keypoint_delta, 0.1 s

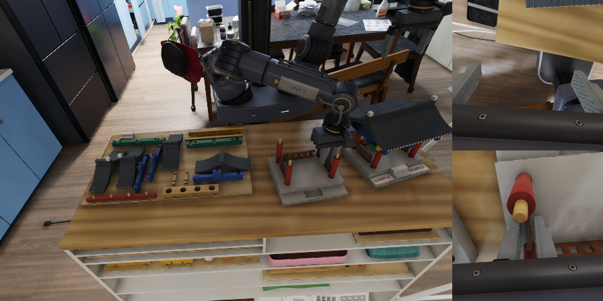R 273 591 571, -1 100 0, -99 -1 -14, 15. L 538 363 809, 0 100 0, -99 0 -14, 110. Base. Camera 650, -5 68 73, 100 8 0

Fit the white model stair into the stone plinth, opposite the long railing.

R500476500500500499500500499 L500500500500500500500500500 B500500500
